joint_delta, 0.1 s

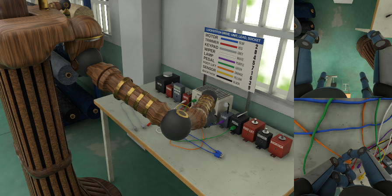R joints 81 71 -104 103 79 -56 -24, 661 -413 834, 32 33 -89, 62 64 46, 0, tips 0 33 125, 9 -1 163, -1 -29 69, -9 -1 163. L joints 107 95 -77 115 100 -100 142, 400 650 1162, 0 0 -100, 67 -74 0, 195, tips 0 110 179, 110 0 179, 0 -110 179, -110 0 179. Torso joints 342. Base. Camera -351 -1149 1640, 57 69 -45, 77 -64 -2

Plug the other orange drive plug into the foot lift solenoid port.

R518497506509519517480500t500501498i487500489m501503491r514500489 L499501500499500500500500 T499 B500500500
